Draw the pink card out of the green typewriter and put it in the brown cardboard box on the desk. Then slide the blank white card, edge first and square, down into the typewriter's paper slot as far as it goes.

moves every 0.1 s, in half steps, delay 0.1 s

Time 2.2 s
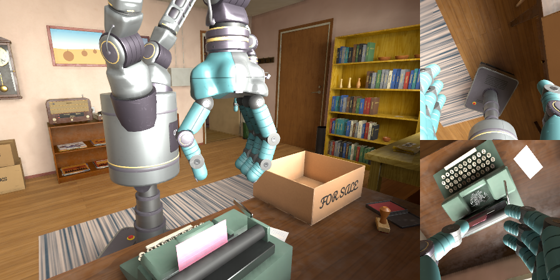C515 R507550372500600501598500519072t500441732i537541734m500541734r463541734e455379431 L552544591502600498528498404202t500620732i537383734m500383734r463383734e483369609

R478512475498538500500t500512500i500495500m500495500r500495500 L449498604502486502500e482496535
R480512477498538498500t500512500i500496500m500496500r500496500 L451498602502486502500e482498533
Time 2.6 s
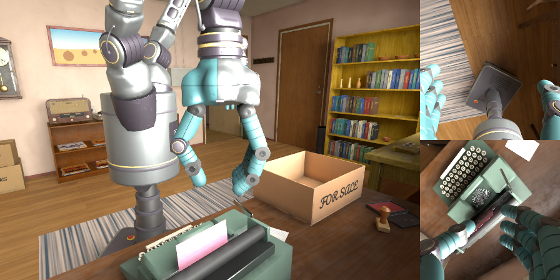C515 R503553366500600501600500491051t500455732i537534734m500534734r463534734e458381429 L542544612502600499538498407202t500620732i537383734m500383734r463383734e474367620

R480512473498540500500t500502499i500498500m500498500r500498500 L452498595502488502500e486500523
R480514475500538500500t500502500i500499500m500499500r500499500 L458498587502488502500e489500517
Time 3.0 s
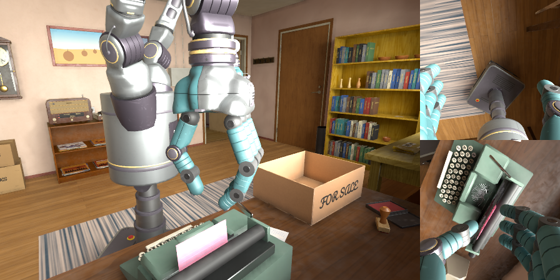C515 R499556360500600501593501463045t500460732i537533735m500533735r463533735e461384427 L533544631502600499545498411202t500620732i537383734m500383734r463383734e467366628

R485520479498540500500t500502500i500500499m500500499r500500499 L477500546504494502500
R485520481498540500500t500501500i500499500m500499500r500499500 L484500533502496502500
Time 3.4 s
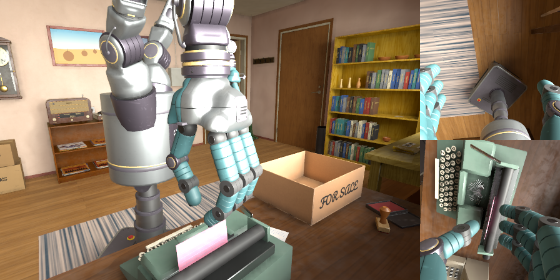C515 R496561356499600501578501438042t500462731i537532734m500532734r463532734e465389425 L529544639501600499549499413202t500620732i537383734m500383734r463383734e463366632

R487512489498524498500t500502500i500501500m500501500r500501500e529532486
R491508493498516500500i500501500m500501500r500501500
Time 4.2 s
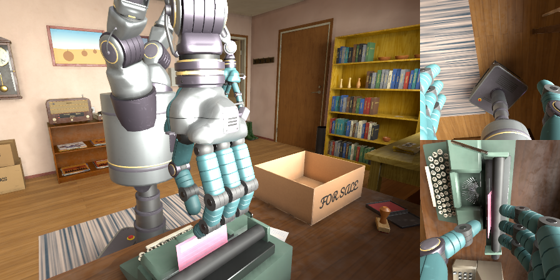C515 R495564353500600500567500426038t500465731i537532735m500532735r463532735e468391424 L529544639501600500549500413202t500620732i537383734m500383734r463383734e463366631

Rr500501500
hold
R496494504 L496498506
R496494506
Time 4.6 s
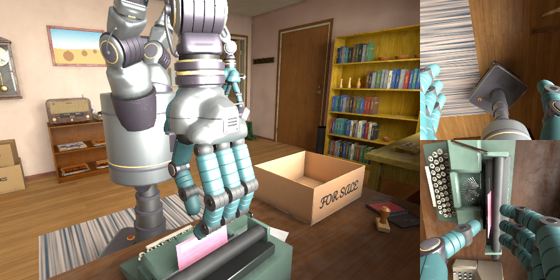C515 R495564353500600500567500426040t500465732i537532735m500532735r463533735e468392424 L529544639501600500549500413202t500620732i537383734m500383734r463383734e463366631

R496494504
hold
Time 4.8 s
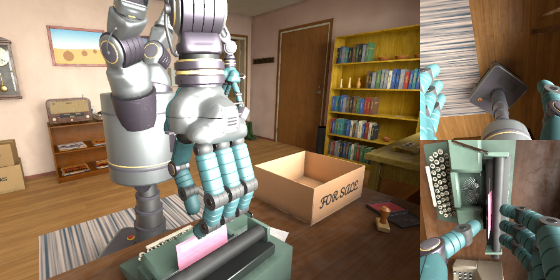C515 R494564353500600500567500426040t500465732i537532735m500532735r463533735e467391424 L528544640501600500549500413202t500620732i537383734m500383734r463383734e463366632

hold
R496508502t500502500i500497500m500497500r500497500
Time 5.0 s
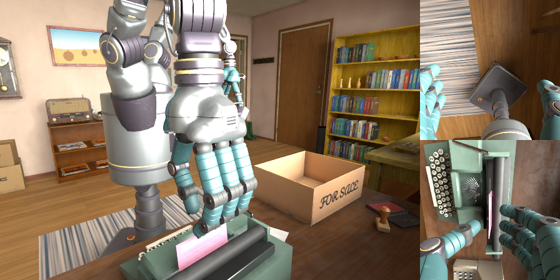C515 R494564353500600500567500426040t500465732i537532735m500532735r463533735e467391424 L528544640501600500549499413202t500620732i537383734m500383734r463383734e463366632

R494522502t500505500i500494500m500494500r500495500
R492538501r500495500
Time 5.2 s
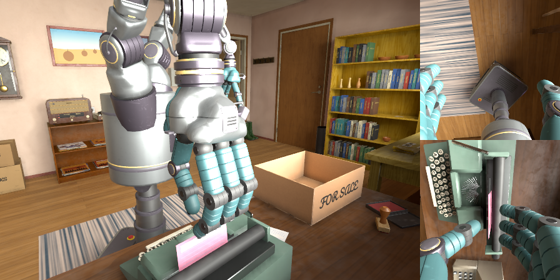C515 R494565353500600500567500426037t500466732i537531735m500531735r463532735e468393423 L528544640501600500549500413202t500620732i537383734m500383734r463383734e463366632

R494544498t500505500i500494500m500494500r500495500
R498542498500498498500t500505500i500494500m500494500r500495500
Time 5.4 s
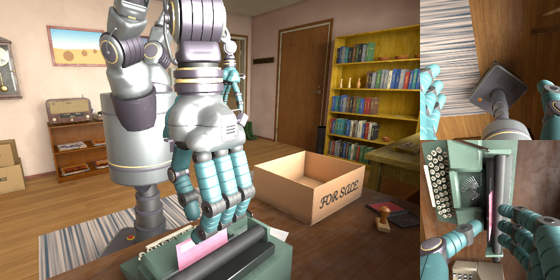C515 R494568353500600500567500426031t500468732i537528735m500528735r463529735e469394422 L528544640501600500549499413202t500620732i537383734m500383734r463383734e463366632

R500534498t500505500i500494500m500494500r500495500
R502522500t500505500i500494500m500494500r500495500
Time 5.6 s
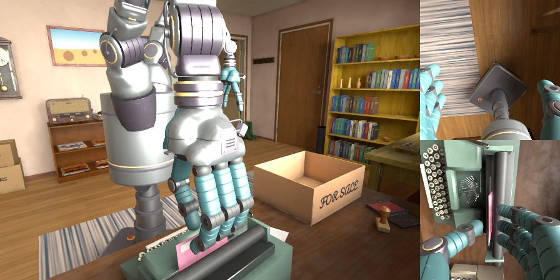C515 R494573352500600501567501426025t500471732i537525735m500524735r463526735e470397420 L528544639501600500549499413202t500620732i537383734m500383734r463383734e463366632

R500514502t500505500i500494500m500494500r500494500
R500504502t500505500i500494500m500494500r500494500
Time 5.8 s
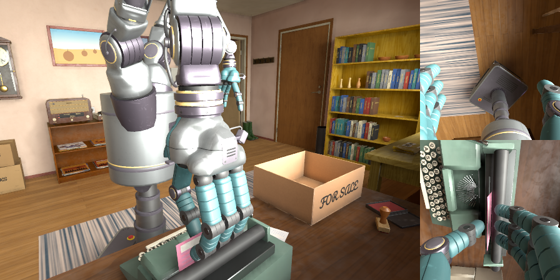C515 R494576352500600501568501426019t500474732i537521735m500521735r463523735e471399418 L528544639501600500549500413202t500620732i537383734m500383734r463383734e463366632

Rt500505500i500494500m500494500r500494500
Rt500505500i500494500m500494500r500494500
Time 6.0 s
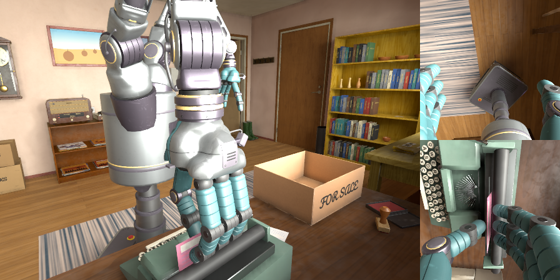C515 R494578352500600501568500426012t500477732i537517735m500517735r463519735e471400418 L528544640501600500549499413202t500620732i537383734m500383734r463383734e463366632

Rt500505500i500494499m500494499r500494499
Rt500505500i500495499m500495499r500494499
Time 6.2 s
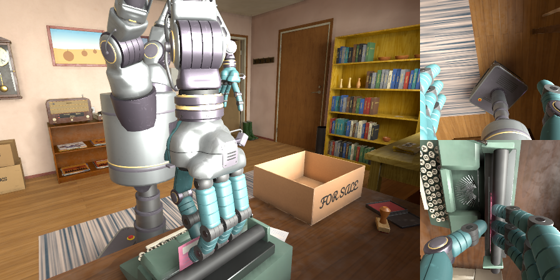C515 R494577352500600500568500426005t500480732i537513735m500513735r463515735e471400418 L528544640501600500549500413202t500620732i537383734m500383734r463383734e463366632

Rt500505500m500499499r500495500
Rt500501500i500499500
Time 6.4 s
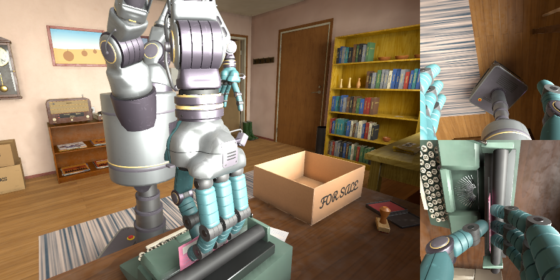C515 R494577352500600500568500426000t500483732i537511735m500511735r463512734e471400418 L528544639501600500549500413202t500620732i537383734m500383734r463383734e463366632

Rt500502499i500498499m500497499r500500499
Rt500505497i500496498m500495498r500499498
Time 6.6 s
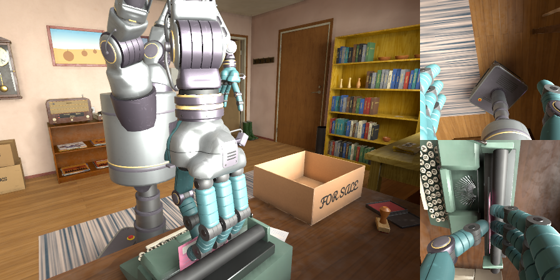C515 R494577352500600500568500426001t500483732i537511735m500512734r463511735e471400418 L528544640501600500549500413202t500620732i537383734m500383734r463383734e463366632

Rt500508496i500494497m500494498r500497498
Ri500495498m500495499
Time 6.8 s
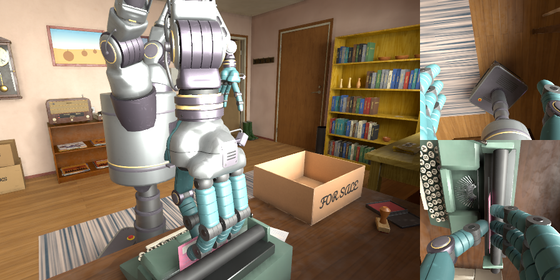C515 R494577352500600500568500426000t500483732i537511735m500511734r463512734e471400418 L528544640501600500549500413202t500620732i537383734m500383734r463383734e463366632

hold
R496490502
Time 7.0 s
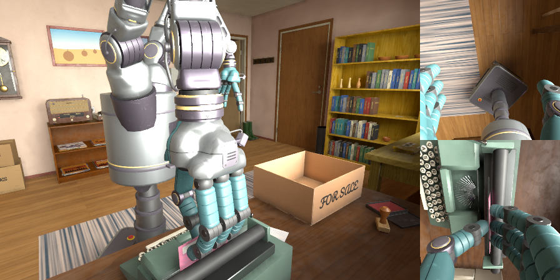C515 R494577352500600500568500426000t500484731i537510734m500510734r463511734e471400418 L528544639501600500549500413202t500620732i537383734m500383734r463383734e463366632

R496480502
R498456502m500495498
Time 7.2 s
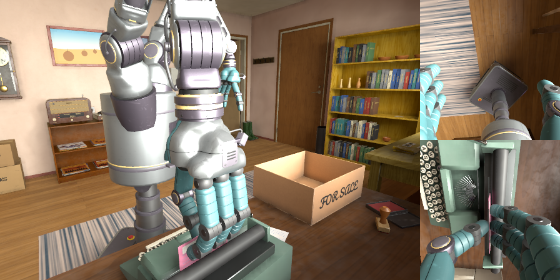C515 R494576352500600500568500426000t500484731i537510734m500511735r463511734e470399418 L529544639501600500549500413202t500620732i537383734m500383734r463383734e463366632

R498424502
R498410504
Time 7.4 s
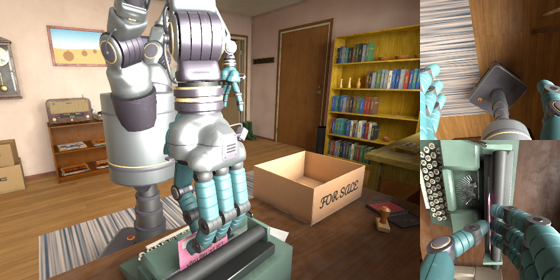C515 R494573352501600500567499426000t500484731i537510734m500510735r463511734e470398419 L529544639501600500549500413202t500620732i537383734m500383734r463383734e463366632

R496414504
R496444502
